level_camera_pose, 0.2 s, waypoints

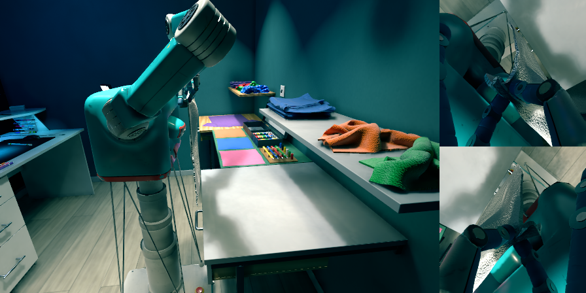R -111 99 764, 3 100 0, -99 3 11, 2, tips 0 -6 122, 81 0 120, 0 9 123, -75 0 122. L -124 98 971, 3 100 0, 97 -3 25, 4, tips 0 4 122, 75 0 122, 0 -13 122, -76 0 122. Base. Camera 1298, -1 33 94, 100 3 0
R472525441503600500401503511002t500500500i500500500m500500500r500500500 L469525493503600500597497525004t500500500i500500500m500500500r500500500 B500500500

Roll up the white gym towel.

R472525441503600500401503511000t500526479i504500497m500463465 L469525493503600500597497525000t500475479i501500500m500535471
